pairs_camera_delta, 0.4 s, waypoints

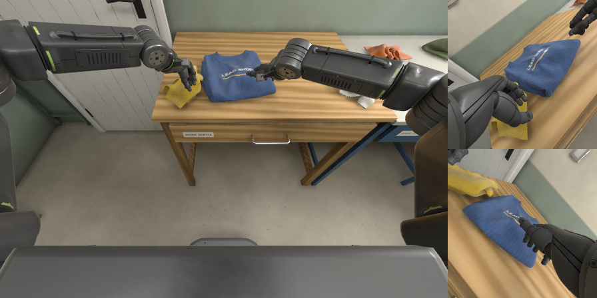R 134 -220 615, -1 45 90, -22 -87 43, 0, tips 54 81 67, 20 67 88, 4 71 93, -11 66 89, -26 45 75. L -114 -222 603, 17 56 81, -23 82 -52, 20, tips 12 -23 104, 17 -56 105, 3 -56 105, -10 -56 102, -23 -57 92. Base. Head 0 57. Camera 638, 0 -54 -84

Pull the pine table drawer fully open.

R: position x=+20 y=+70 z=-21 rotation rx=+12.2 ry=-0.4 rz=+4.2 thumb thumb_x=+0 thumb_y=+0 thumb_z=+0 index index_x=+0 index_y=+0 index_z=+1 middle middle_x=+0 middle_y=+0 middle_z=+0 ring ring_x=+0 ring_y=+0 ring_z=+0 little little_x=+1 little_y=-3 little_z=-1 | L: position x=+0 y=+0 z=+1 rotation rx=-0.2 ry=+0.0 rz=-0.1 thumb thumb_x=+0 thumb_y=+0 thumb_z=+0 index index_x=+0 index_y=+0 index_z=+0 middle middle_x=+0 middle_y=+0 middle_z=-1 ring ring_x=+0 ring_y=+1 ring_z=+0 little little_x=+0 little_y=+0 little_z=+0 | base forward=-1 left=+0 turn_left=+0.0
